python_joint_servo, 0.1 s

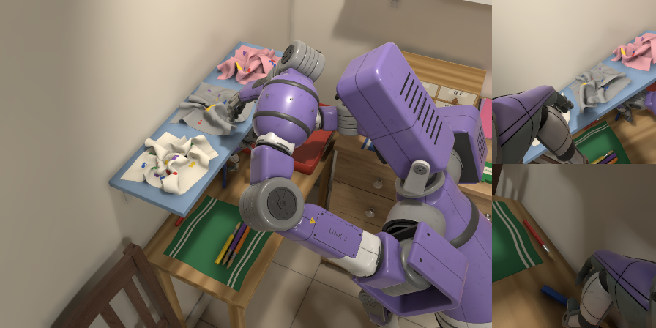R joints 96 30 -67 69 59 -50 11, 692 -118 35, 6 4 -100, 90 44 7, 14, tips 17 26 106, 17 67 108, 7 44 74, -10 40 66. L joints 155 21 -74 93 -93 105 -109, 485 9 449, 0 0 -100, -100 0 0, 96, tips 15 12 123, 21 -106 124, 4 -106 125, -13 -107 122. Torso joints 343. Base. Camera 117 732 1168, 34 -59 -73, -89 -46 -4
right.servo_j([1.679, 0.525, -1.163, 1.209, 1.026, -0.870, 0.196])
right.gripper.move(0.014)
right.move_thumb(0.017, 0.026, 0.106)
right.move_index(0.017, 0.067, 0.108)
right.move_middle(0.007, 0.044, 0.074)
right.move_ring(-0.010, 0.040, 0.066)
left.servo_j([2.709, 0.371, -1.294, 1.630, -1.624, 1.824, -1.897])
left.gripper.move(0.096)
left.move_thumb(0.015, 0.012, 0.123)
left.move_index(0.021, -0.106, 0.124)
left.move_middle(0.004, -0.106, 0.125)
left.move_ring(-0.013, -0.107, 0.122)
torso.move(0.343)
base.move(0.000, 0.000, 0.000)

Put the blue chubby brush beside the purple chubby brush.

right.servo_j([1.663, 0.513, -1.153, 1.111, 1.081, -0.815, 0.080])
right.move_thumb(0.017, 0.026, 0.107)
right.move_ring(-0.010, 0.041, 0.066)
